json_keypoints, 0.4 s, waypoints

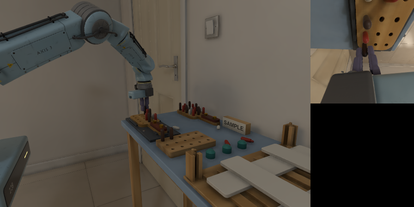R 646 276 53, 0 -1 -100, -96 -28 0, 12. Base. Camera 341 -554 278, 38 90 -23, 92 -40 -4
{"arm": {"points": [645.8, 276.4, 172.7, 661.6, 280.3, 52.7, 630.5, 271.4, 52.7]}, "base": [0.0, 0.0, 0.000]}

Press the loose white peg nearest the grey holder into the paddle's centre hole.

{"arm": {"points": [646.7, 276.8, 176.8, 668.8, 282.3, 56.8, 625.3, 269.8, 56.8]}, "base": [0.0, -0.1, 0.000]}
